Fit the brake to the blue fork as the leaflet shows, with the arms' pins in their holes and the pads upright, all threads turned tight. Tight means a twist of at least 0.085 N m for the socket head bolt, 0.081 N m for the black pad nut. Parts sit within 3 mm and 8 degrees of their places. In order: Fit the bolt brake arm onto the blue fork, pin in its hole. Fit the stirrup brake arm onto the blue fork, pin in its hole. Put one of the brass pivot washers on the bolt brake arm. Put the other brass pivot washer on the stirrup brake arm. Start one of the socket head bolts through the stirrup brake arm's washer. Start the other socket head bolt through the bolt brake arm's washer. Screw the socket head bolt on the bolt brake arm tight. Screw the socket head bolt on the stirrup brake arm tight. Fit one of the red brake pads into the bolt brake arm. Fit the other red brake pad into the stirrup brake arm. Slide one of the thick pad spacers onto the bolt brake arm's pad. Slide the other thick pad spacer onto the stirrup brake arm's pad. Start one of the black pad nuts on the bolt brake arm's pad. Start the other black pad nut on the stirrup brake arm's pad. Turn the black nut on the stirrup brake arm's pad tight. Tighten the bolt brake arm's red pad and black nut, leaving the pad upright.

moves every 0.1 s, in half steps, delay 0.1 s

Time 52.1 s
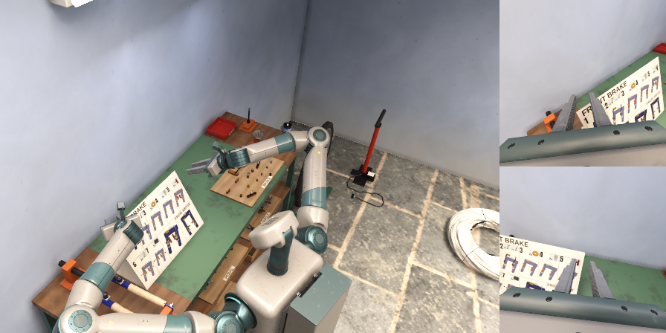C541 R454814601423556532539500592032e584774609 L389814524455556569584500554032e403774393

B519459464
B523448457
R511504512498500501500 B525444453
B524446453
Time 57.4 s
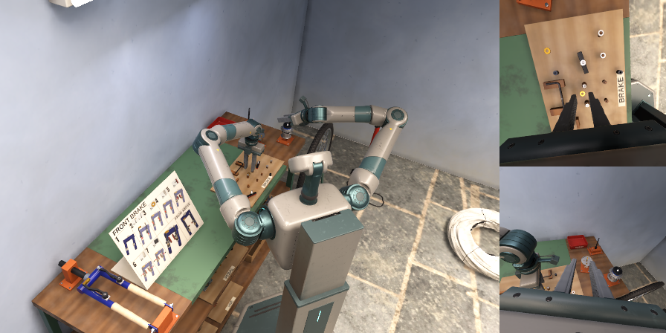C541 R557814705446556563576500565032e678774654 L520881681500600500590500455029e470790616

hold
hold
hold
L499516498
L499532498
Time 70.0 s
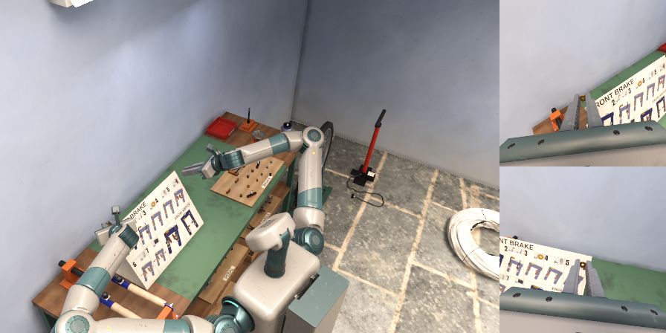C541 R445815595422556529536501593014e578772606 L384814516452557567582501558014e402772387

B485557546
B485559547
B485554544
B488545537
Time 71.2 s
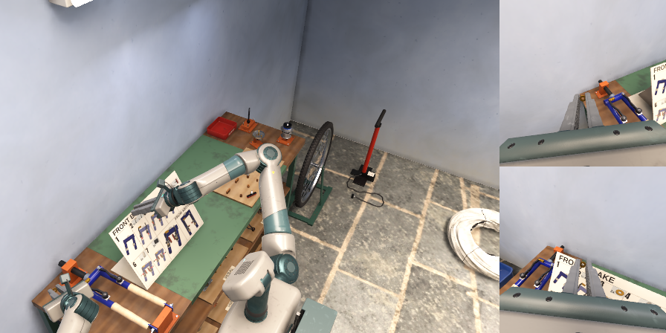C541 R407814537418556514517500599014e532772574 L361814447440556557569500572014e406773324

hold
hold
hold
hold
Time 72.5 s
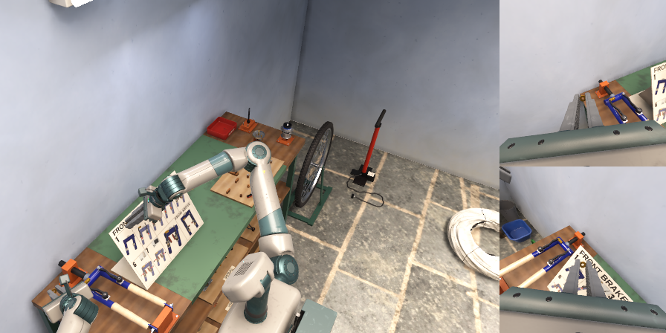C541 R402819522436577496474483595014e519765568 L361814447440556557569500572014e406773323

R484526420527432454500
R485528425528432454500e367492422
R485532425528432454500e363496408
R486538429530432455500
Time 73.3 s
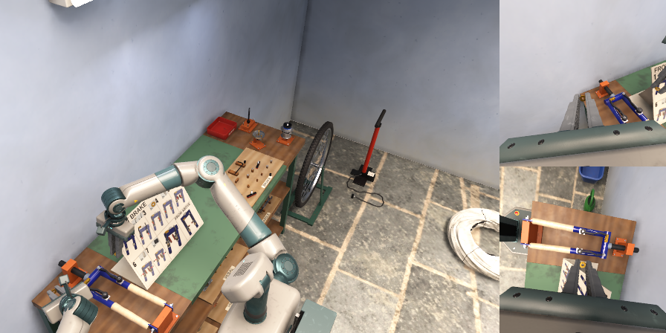C541 R396833497492600495409495540014e476765541 L361814447440556558569500572014e406773323

R500602492506488493500e462546488
R504600499
R504586501
R504568501
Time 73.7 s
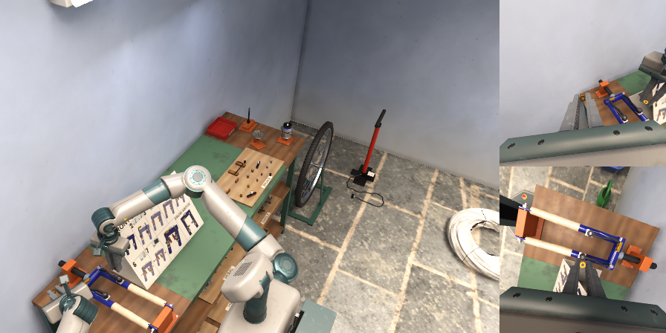C541 R395850494500600500404500529014e468772538 L361814447440556558569500572014e406773323

R502540501
hold
hold
hold
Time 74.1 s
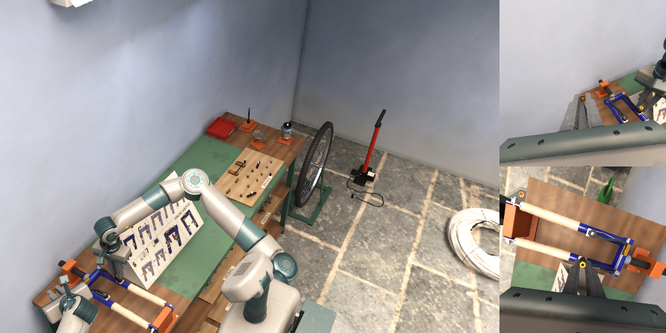C541 R395860494500600500404500529014e467777539 L361814447440556558569500572014e406773323

R504506501
R503512503
R503518503
R503516503
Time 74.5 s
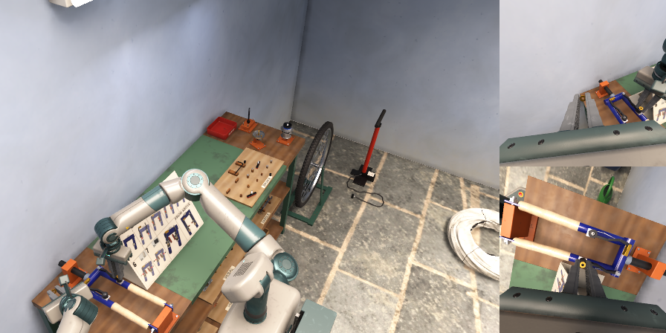C541 R395861494500600500404500529014e467778539 L361814447440556558569500572014e406773323

R504514501
R504510501
hold
hold
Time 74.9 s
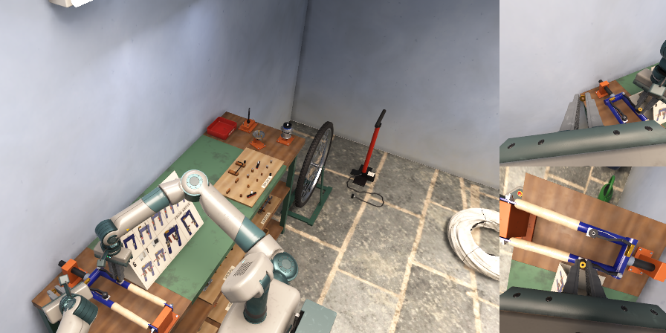C541 R395864495500600500404500529014e466779540 L361814447440556558569500572014e406773323

hold
R504498501500500500510
R504498501500500500509
hold
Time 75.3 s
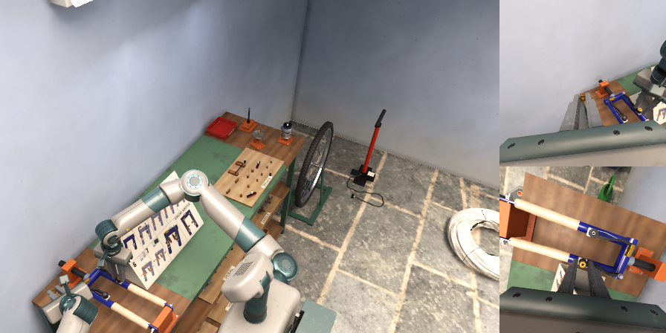C541 R395864495500600500404500529024e466779540 L361814447440556558569500572014e406773323

hold
R502494501
R502472501
R502444501 L505500504498500499500
R502410501 L514514515490500491500
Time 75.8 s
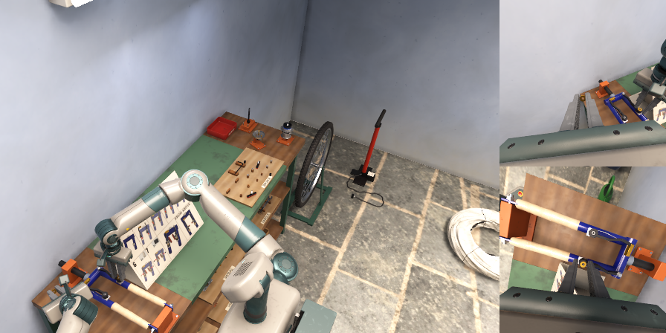C541 R395862495500600500404500529023e466779540 L361814447440556558569500572014e406773323

R504386501e515450484 L526532531480502482500
R505366506497504503500e525440487 L541554552469502470500
R508362515493512508500e540438499 L551568566460504461500
R511376533485532521500 L558576572454504457500
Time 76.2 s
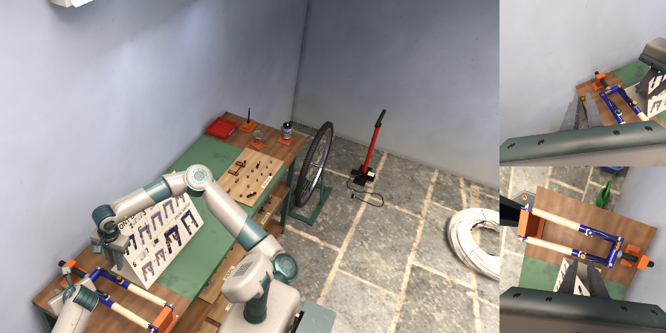C541 R395842495499600499405499530023e470770538 L365821452448569550570500572014e404768331

R518400551479550533500 L562576573453504455500
R520428565473562542500 L564576572453504455500
R521448569472566546500 L564576572453502455500
R520464571469568547500 L565578570453504455500
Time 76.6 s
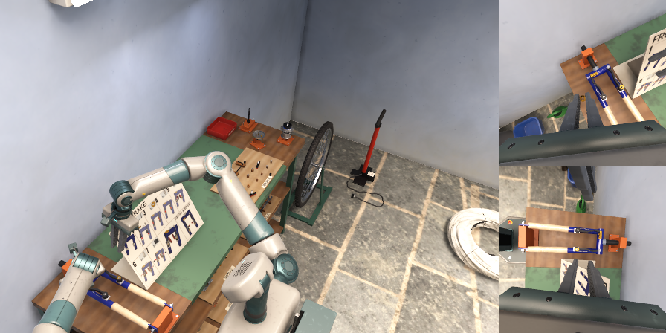C541 R398826503478597491419487557023e485762547 L375834465471592528572501570014e400762357

R520472573471568548500 L561580567457504456500
R521474575471568548500e627508570 L551584553465504464500
R521472575472568546500e619508555 L537586536476502476500
R522470573470568545500 L520580517487500488500
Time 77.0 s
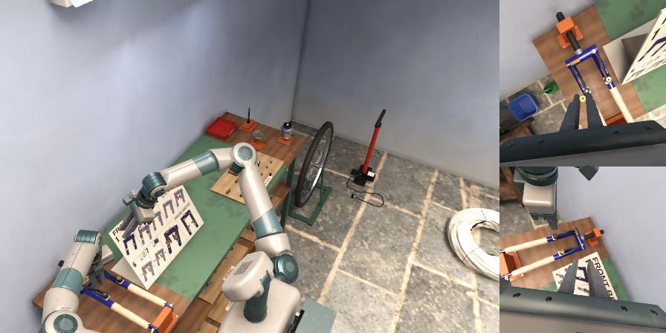C541 R401821517447585491454481587023e508763562 L385848476496600504573500568014e397768386

R524470572470568545500 L510568503
R522470571472564546500 L502542499e493522515
R522472567475560542500 L501520496
R519476556479548533500
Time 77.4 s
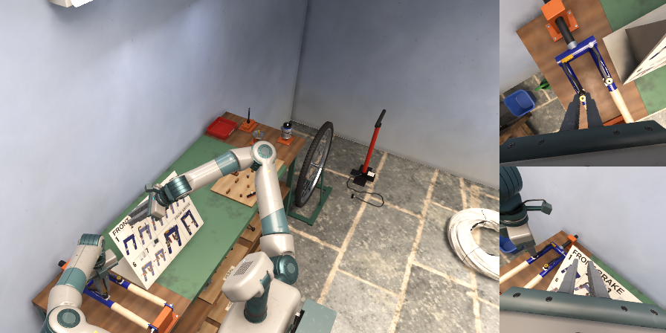C541 R405816530425566503496490599023e527765570 L387859477499600500573500568014e395775393

R514484542484536524500
R508490523492522514500
hold
hold
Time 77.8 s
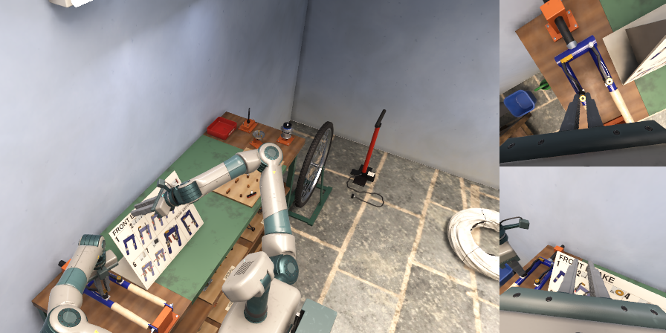C541 R407814537418556514517500599023e534770573 L387860477499600501573500568014e395775394

R501498496500500500500
R501498496
hold
hold
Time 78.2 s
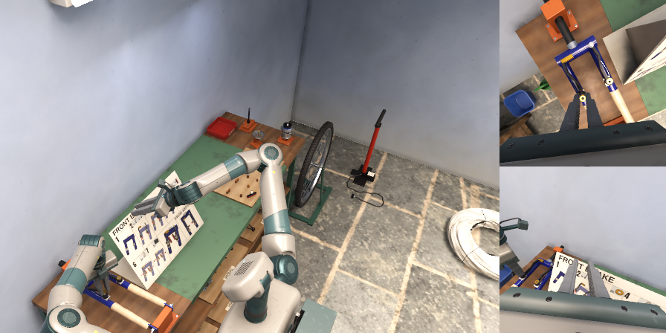C541 R407814537418556514517500599023e534771574 L386860477499600501573500568014e395775394

R500498494 L499498496
R498498493 L497498495
hold
hold
R501498496
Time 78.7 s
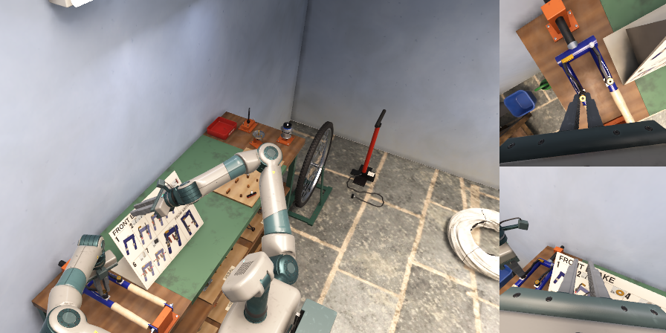C541 R406814537418556514517500599023e533770573 L386860477499600501573500568014e395775393

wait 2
L503506497498500499500
L503512497
L502518499
L501516498
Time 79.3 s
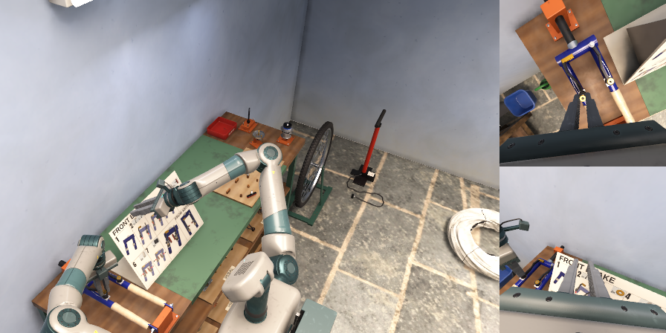C541 R406814537418556514517500599023e533770573 L386861477500600500573501568014e395775394

L501514498
L501508496
L501504496
hold
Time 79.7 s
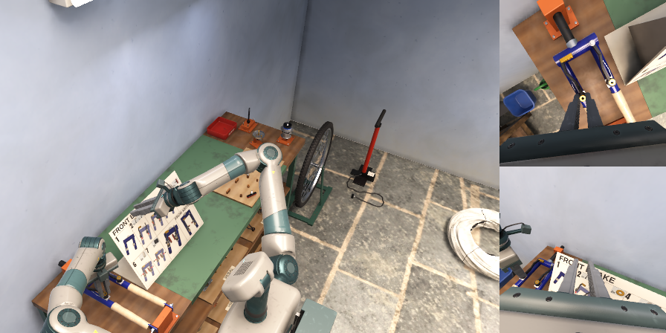C541 R406814537418556514517500599023e533770573 L386864477500600499573501568014e395777394

L501500498
hold
hold
hold
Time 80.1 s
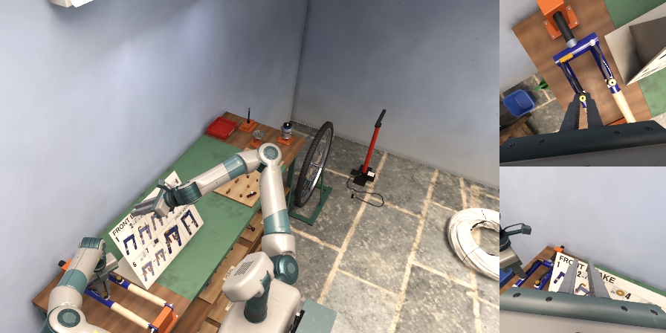C541 R407814537418556514517500599023e533770573 L386864477500600500573501568014e395777394

hold
hold
L499498498502500501510
L499498498502500501509
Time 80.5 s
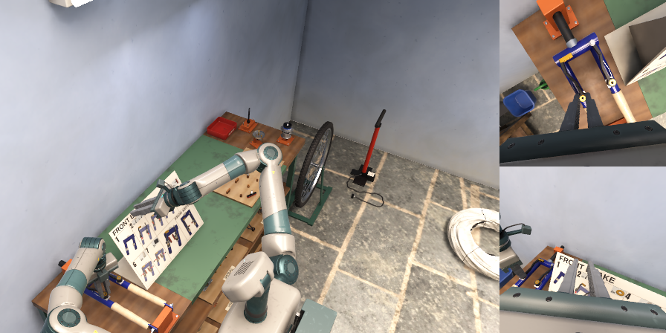C541 R406814537418556514517500599023e533770573 L386864477500600500573501568017e395777394

L501494498
L502474499
L499446496502500501500
L488420484510500509500
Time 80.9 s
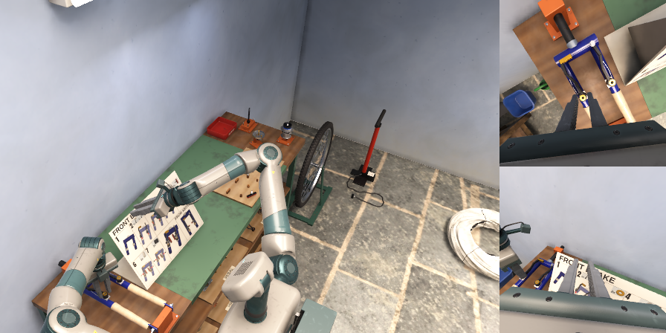C541 R406814537418556514517500599023e533770573 L386862477499600500573500568023e395776394

L476406468520498518500
L459404448531498530500
L449404434540498539500e516446350
L442406428545496545500
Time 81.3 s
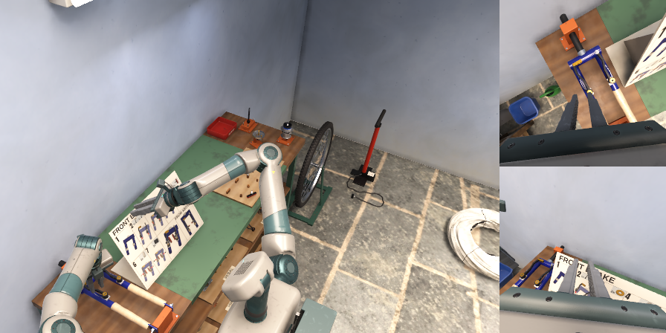C541 R407814537418556514517500599023e533770573 L381847472487598512572501569023e396768383

L443404426549496546500
L443404426549496546500
L445404427547498545500
L446408429545498545500
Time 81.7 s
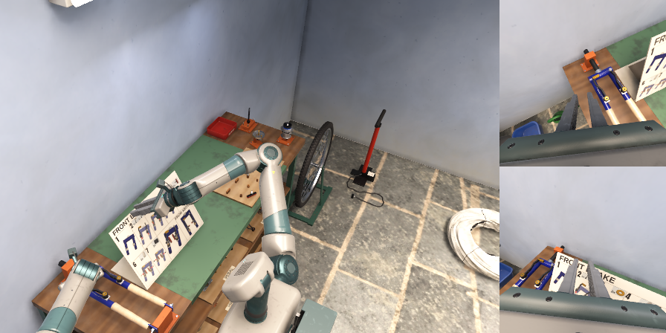C541 R407814537418556514517500599023e533770573 L371830460461584538571500571023e401762353

L453414434542498542500e527540370
L462428447534498533500
L474446461524498524500
L485468479514498515500
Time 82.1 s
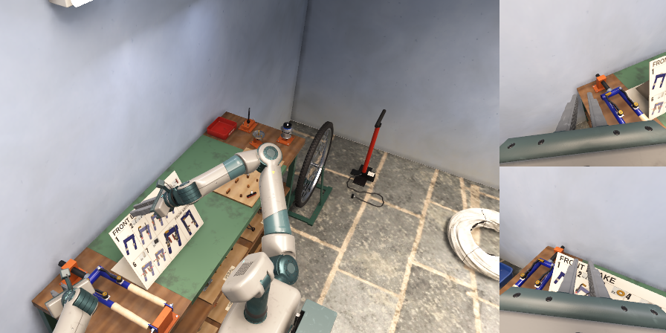C541 R406814536418556514517500599023e533770574 L363816449444561555570500572023e405768329

hold
hold
hold
L502498499
R502496499
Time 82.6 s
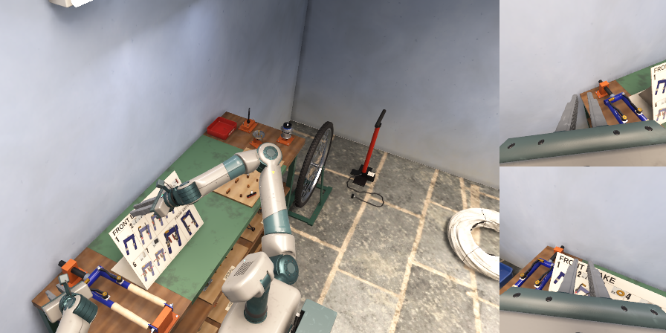C541 R406814537418556514517500599023e533770574 L361814447440556557569500572023e406771324

R502488499e497486497 L502490499e499490504
R502474499e497472497 L502474499e499474504
R502456499e497454497 L502454499e499456504
R502440499e497446497 L502440499e499446502
R502432499e497442497 L502432499e501442502
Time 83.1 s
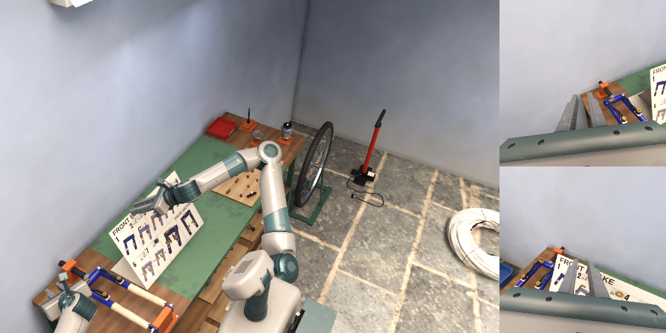C541 R406810537418556514517500599023e533766573 L361810447440556557569500572023e406768324

R502436499e496446499 L502438499e499446504
R502442499e496446499 L502444499e499448504
R502446499e496448499 L502448499e497450503
R502448499e496450501 L502448499e497450503
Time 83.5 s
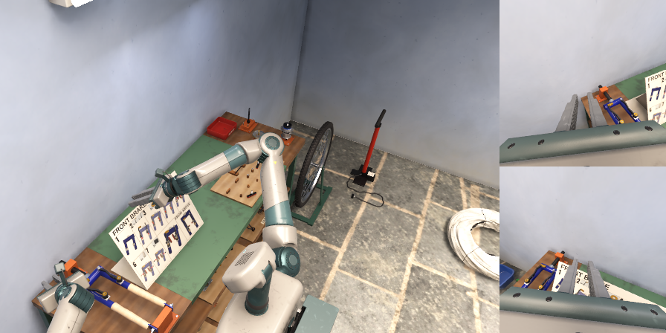C541 R406800537418556514517500599023e533756573 L361800447440556557569500572023e407758324

R502452499e494450500 L502452499e497450503
R502462499e493458502 L502462499e494456505
hold
hold
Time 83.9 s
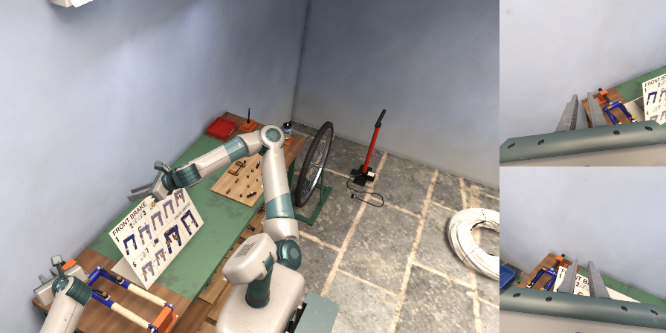C541 R406791537418556514517500599023e533748573 L361791447440556557569500572023e407749324

hold
hold
hold
hold
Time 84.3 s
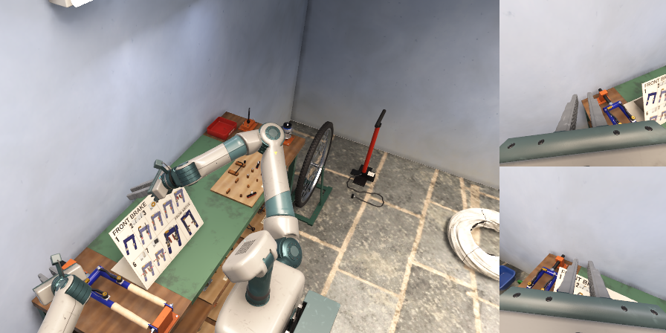C541 R406791537418556514517500599023e533747573 L361791447441556557569500572023e406748324

B500499499
B502491492
B505477481
B508461468
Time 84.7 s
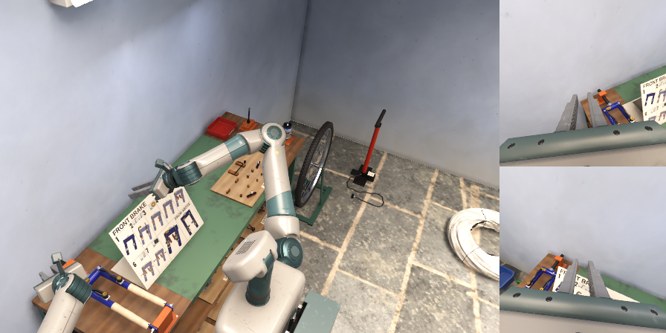C541 R408790539419556516519500598023e534747574 L362791450441556559570499571023e406748326

B510450459
B511443452
B511441451
R503494490 B510445454
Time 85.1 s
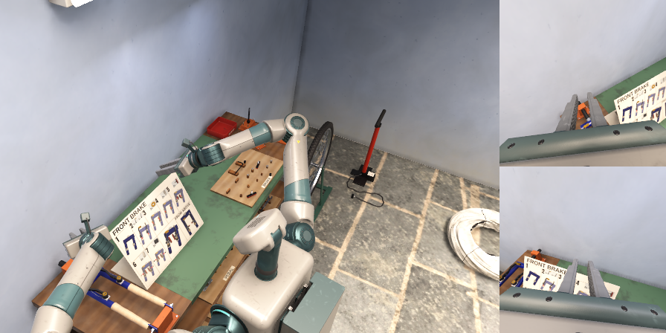C541 R431791577421556525531501595023e558747592 L374791494449557565579500562023e402747360

B508455462
B505469472
B503484485
B503491491
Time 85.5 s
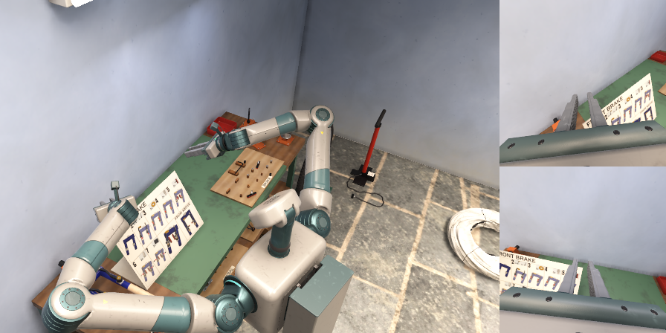C541 R453791602423556532539501592023e583746606 L388790526455556569584500554023e403748392

B508484486
B514470474
B520457463
B523449455
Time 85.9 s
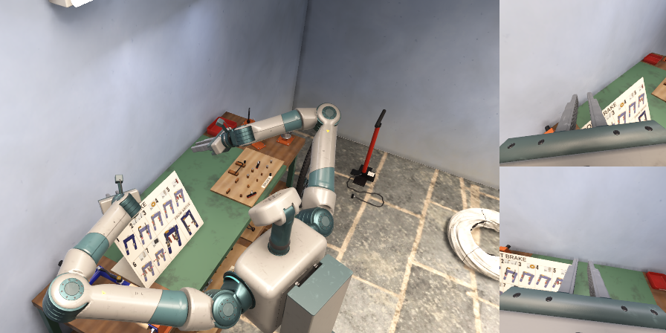C541 R461790612426556537544499590023e592746612 L392791539460556573587499549023e402748406

B525445452
B524447454
B520454460
B515466470
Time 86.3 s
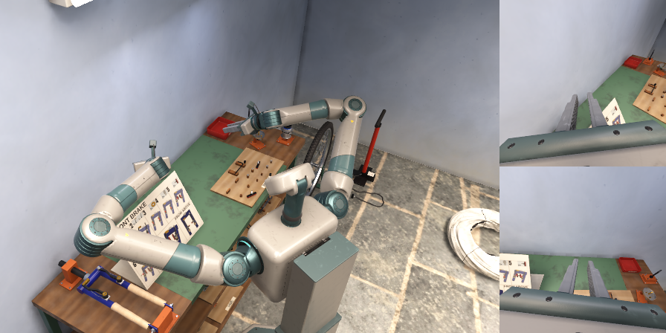C541 R493791649431556546556501583023e620747628 L415791586469557576593500537023e404748449

B509481482
B505491490
B508490488
B517479478
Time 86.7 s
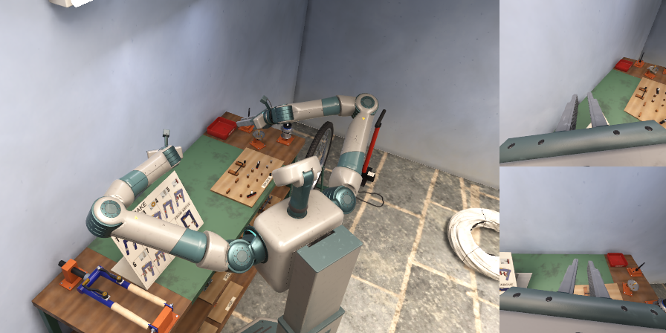C541 R504790658433556550560500580023e633746633 L423790599473556578594500533023e407748467

B526466466
B533457457
B536452452
B536452452
